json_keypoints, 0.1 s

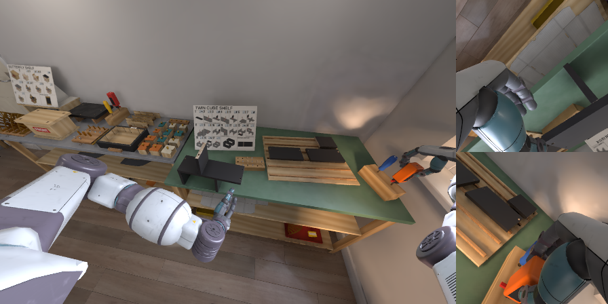R 711 -749 202, 1 0 -100, 94 33 1, 35, tips 22 30 153, 30 85 154, 6 85 154. L 474 58 126, 97 -25 1, 0 3 100, 50, tips 21 -23 154, 30 -93 154, 6 -94 154. Base. Camera 131 14 755, 70 12 -71, 17 -99 0
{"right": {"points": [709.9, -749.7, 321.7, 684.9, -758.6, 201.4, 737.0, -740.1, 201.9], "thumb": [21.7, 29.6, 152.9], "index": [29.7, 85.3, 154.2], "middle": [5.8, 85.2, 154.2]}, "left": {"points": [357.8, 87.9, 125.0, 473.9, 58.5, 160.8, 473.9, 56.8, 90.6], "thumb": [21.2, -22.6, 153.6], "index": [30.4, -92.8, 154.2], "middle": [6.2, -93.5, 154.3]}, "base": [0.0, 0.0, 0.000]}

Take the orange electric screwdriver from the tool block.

{"right": {"points": [710.0, -749.6, 331.3, 691.8, -756.1, 211.1, 730.2, -742.6, 211.5], "thumb": [25.7, 69.4, 138.8], "index": [29.3, 59.7, 145.2], "middle": [6.4, 69.4, 148.3]}, "left": {"points": [357.8, 88.0, 125.0, 473.9, 58.6, 160.8, 473.9, 56.8, 90.4], "thumb": [21.6, -22.5, 153.3], "index": [30.4, -92.0, 154.4]}, "base": [0.0, 0.2, 0.000]}
